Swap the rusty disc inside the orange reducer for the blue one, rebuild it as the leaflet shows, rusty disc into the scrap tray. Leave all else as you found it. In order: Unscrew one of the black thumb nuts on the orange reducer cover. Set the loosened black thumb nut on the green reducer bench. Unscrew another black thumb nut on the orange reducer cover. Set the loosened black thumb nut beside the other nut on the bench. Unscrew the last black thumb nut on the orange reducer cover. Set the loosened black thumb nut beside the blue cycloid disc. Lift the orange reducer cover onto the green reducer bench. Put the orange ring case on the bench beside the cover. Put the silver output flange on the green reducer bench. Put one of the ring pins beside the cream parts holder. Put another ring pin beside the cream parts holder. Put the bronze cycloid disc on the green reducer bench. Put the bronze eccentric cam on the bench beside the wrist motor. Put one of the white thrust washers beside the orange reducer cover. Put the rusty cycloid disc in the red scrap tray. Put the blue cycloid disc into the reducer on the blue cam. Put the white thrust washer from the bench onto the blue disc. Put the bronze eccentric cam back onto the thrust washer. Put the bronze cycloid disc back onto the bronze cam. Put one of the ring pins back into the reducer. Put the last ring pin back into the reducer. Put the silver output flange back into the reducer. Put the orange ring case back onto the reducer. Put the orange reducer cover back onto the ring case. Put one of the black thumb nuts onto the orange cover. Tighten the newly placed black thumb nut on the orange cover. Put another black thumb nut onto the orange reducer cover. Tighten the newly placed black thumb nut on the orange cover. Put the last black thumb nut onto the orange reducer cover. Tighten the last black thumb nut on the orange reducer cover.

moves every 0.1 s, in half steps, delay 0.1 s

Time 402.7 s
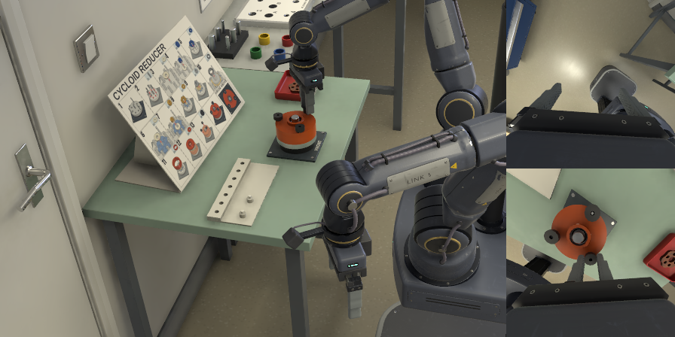C537 R508773665500600500487500599023e580681664 L514748482500600500482500598110e590681501

R502500499500604500500
R502500499500606500500
R502500499500608500500
R502500499500608500500
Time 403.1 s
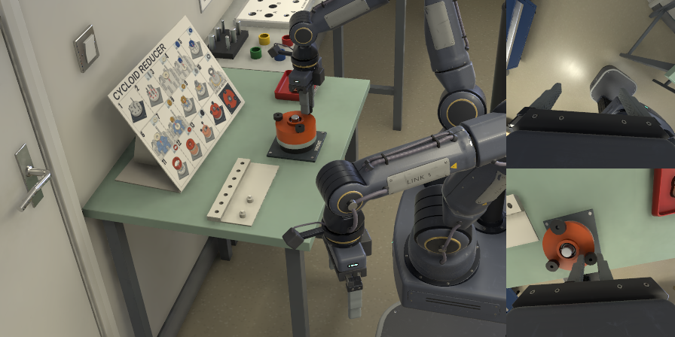C537 R508773665500600500561500579023e579680662 L514748482500600500482500598110e590681501

R502500499500606500500
R502500499500608500500
R502500499500608500500
R502500499500606500500e498498494
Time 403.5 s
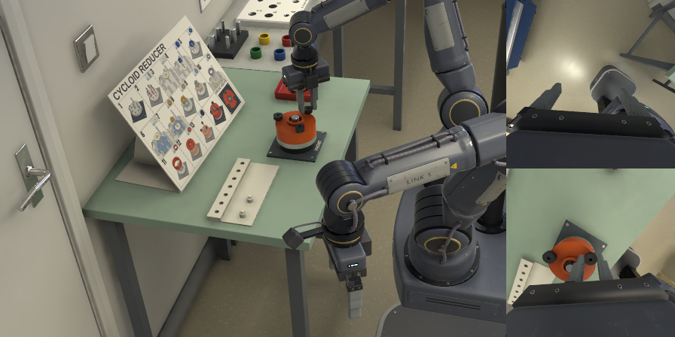C537 R508773665500600500599500512023e578679659 L514748482500600500482500598110e590681501

R502500499498606501500
R502500499498606501500
R502500499500608500500
R502500499500606500500
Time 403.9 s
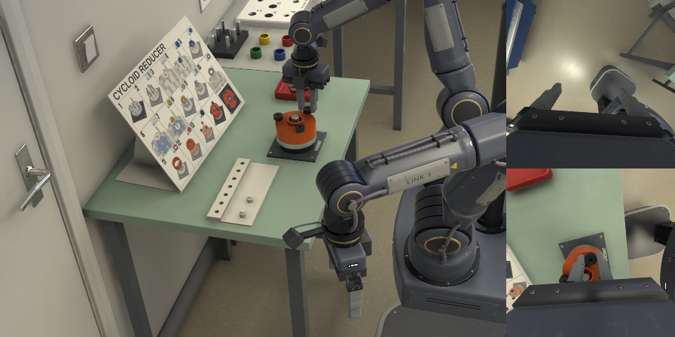C537 R509773665500600500572500430023e578679657 L514748482500600500482500598110e590681501

R502500499500604500500
R502500499500598500500
R502500499500562500500
R502500499500526500500
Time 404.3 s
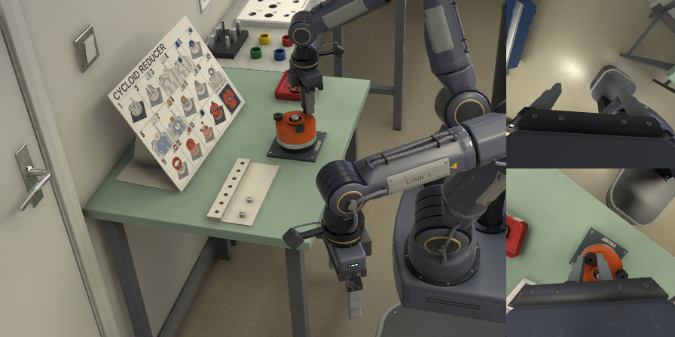C537 R509773665500600500522500403023e577678654 L514748482500600500482500598110e590681501

hold
hold
R502500499500498500510
R502500499500498500508
hold
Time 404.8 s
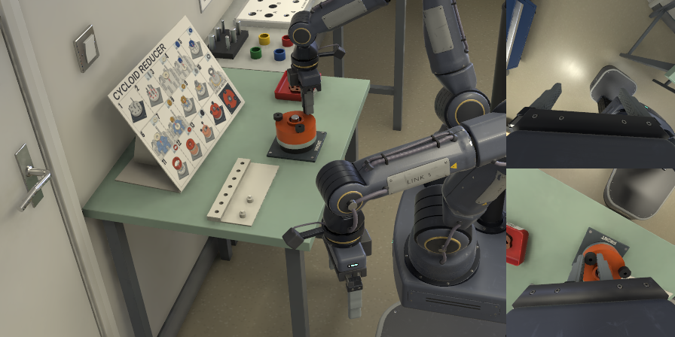C537 R509773665500600500522500402023e577678654 L514748482500600500482500598110e590681501

hold
hold
hold
R502500499500494500500
